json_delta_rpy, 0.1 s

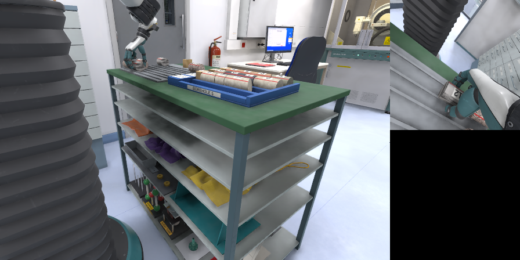R 353 -504 921, 0 -8 -100, -3 100 -8, 55, tips 15 12 125, 24 81 126, 7 82 125, -10 40 66, -22 39 59. Base. Camera -729 -86 1060, 74 -54 -41, -59 -81 1

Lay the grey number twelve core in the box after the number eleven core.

{"arm": {"grip": 0.47, "index": {"index_x": 0.0, "index_y": -1.1, "index_z": 0.0}, "middle": {"middle_x": 0.0, "middle_y": -1.1, "middle_z": 0.0}}}
